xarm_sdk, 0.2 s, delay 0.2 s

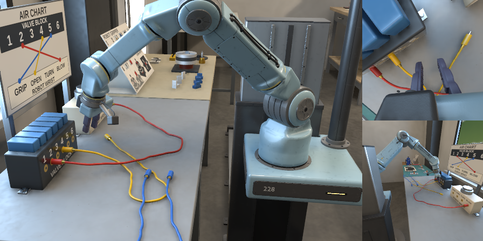R 135 -582 94, -11 -31 -94, -94 33 0, 28. Camera 1095 -186 524, -92 -11 -38, -12 99 0
arm.set_servo_cartesian([134.8, -582.0, 94.2, 179.8, -19.2, -109.2])
arm.set_gripper_position(328)

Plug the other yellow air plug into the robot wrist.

arm.set_servo_cartesian([70.8, -566.3, 83.4, 180.0, -18.8, -127.1])
arm.set_gripper_position(375)
